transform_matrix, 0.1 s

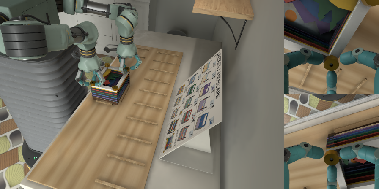R 376 -96 918, 0 0 -100, 73 68 0, 30, tips 0 -23 133, 20 12 132, -20 12 132. L 483 57 918, 0 0 -100, -82 57 0, 30, tips 0 23 132, 20 -12 133, -20 -12 133. Base. Camera 770 -735 1499, -19 73 -66, 96 28 3
right matrix: -0.680 0.733 -0.002 0.376 0.733 0.680 -0.003 -0.096 -0.001 -0.003 -1.000 0.918; gripper: 0.030; thumb: 0.000 -0.023 0.133; index: 0.020 0.012 0.132; middle: -0.020 0.012 0.132
left matrix: -0.570 -0.821 0.000 0.483 -0.821 0.570 -0.001 0.057 0.001 0.000 -1.000 0.918; gripper: 0.030; thumb: 0.000 0.023 0.132; index: 0.020 -0.012 0.133; middle: -0.020 -0.012 0.133
base: 0.000 0.000 0.000

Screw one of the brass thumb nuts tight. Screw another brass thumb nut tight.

right matrix: -0.678 0.735 -0.002 0.376 0.735 0.678 -0.003 -0.096 -0.001 -0.004 -1.000 0.918; gripper: 0.028; thumb: 0.000 -0.021 0.133; index: 0.018 0.011 0.132; middle: -0.018 0.011 0.132
left matrix: -0.569 -0.823 -0.001 0.483 -0.823 0.569 -0.001 0.057 0.001 0.000 -1.000 0.917; gripper: 0.028; thumb: 0.000 0.021 0.133; index: 0.018 -0.011 0.133; middle: -0.019 -0.011 0.132
